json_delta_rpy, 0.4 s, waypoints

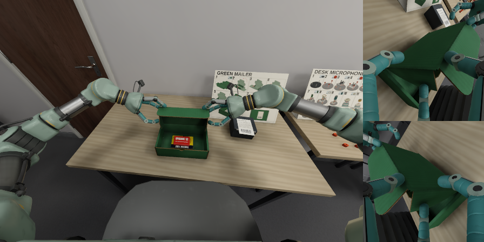R 521 -120 1002, 21 82 -53, 9 -55 -83, 61, tips 0 -42 145, 29 17 144, -34 21 146. L 535 108 1000, 11 -84 -53, -15 -54 83, 73, tips 0 45 145, 37 -21 146, -39 -22 146. Base. Head 1 45. Camera 104 0 1373, 70 1 -71, 1 -100 0

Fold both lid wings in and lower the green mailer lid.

{"right": {"position": {"x": -55.7, "y": 7.9, "z": -37.9}, "rotation": {"roll": -5.7, "pitch": -15.4, "yaw": 3.8}, "grip": 0.47, "thumb": {"thumb_x": 0.0, "thumb_y": 0.8, "thumb_z": 1.4}, "index": {"index_x": 5.5, "index_y": 2.8, "index_z": 1.2}, "middle": {"middle_x": -3.0, "middle_y": 0.2, "middle_z": 1.0}}, "left": {"position": {"x": -55.5, "y": -0.1, "z": -35.2}, "rotation": {"roll": 2.9, "pitch": -16.1, "yaw": -3.7}, "grip": 0.47, "thumb": {"thumb_x": 0.0, "thumb_y": -4.5, "thumb_z": 0.5}, "index": {"index_x": 0.1, "index_y": 0.2, "index_z": 0.3}, "middle": {"middle_x": 3.4, "middle_y": 1.2, "middle_z": -0.8}}, "base": {"forward": 0.1, "left": 0.1, "turn_left": 0.0}, "head": {"pan": -0.1, "tilt": 0.0}}
